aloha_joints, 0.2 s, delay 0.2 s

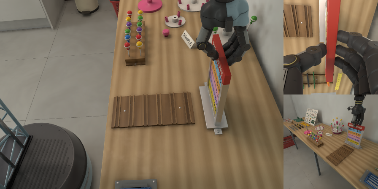R joints -7 59 -11 65 13 52 -12, 938 24 250, 8 1 -100, 99 11 8, 11, tips 0 -18 175, 30 17 177, 0 17 177, -30 17 177. Torso joints 687. Camera 822 -573 762, -14 64 -75, 99 10 -10
[-0.125, 1.038, -0.194, 1.134, 0.219, 0.913, -0.203, 0.07, 0.000, -0.018, 0.175, 0.030, 0.017, 0.177, 0.000, 0.017, 0.177, -0.030, 0.017, 0.177, 0.687]

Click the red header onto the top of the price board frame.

[-0.124, 1.039, -0.194, 1.129, 0.219, 0.919, -0.201, 0.10, 0.000, -0.020, 0.175, 0.030, 0.019, 0.178, 0.000, 0.019, 0.178, -0.030, 0.019, 0.178, 0.688]
